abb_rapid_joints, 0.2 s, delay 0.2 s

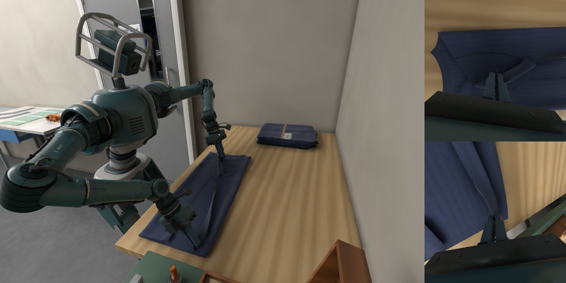R joints 90 62 -122 122 -144 54 -7, 454 -262 834, 53 1 -85, 85 -1 53, 4. L joints 98 70 -120 136 -121 62 59, 365 240 879, 32 -9 -94, -26 -97 0, 4. Torso joints 385. Base. Camera 731 -698 1402, -37 84 -40, 92 38 -6
T_ROB_R: MoveAbsJ [89.9,62.0,-121.6,121.8,-143.7,53.7,-6.5], vmax, fine, tool0;
T_ROB_R: g_MoveTo 3.9;
T_ROB_L: MoveAbsJ [98.4,69.8,-119.7,136.1,-121.2,62.1,59.5], vmax, fine, tool0;
T_ROB_L: g_MoveTo 4.0;
Set_torso [385.3];
Set_base [0.0,0.0,0.0];

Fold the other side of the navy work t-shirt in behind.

T_ROB_R: MoveAbsJ [89.9,62.0,-121.6,121.8,-143.8,53.8,-6.4], vmax, fine, tool0;
T_ROB_R: g_MoveTo 0.0;
T_ROB_L: MoveAbsJ [103.7,65.7,-113.6,127.8,-107.5,65.0,51.2], vmax, fine, tool0;
T_ROB_L: g_MoveTo 6.2;
Set_base [0.2,-0.1,0.0];
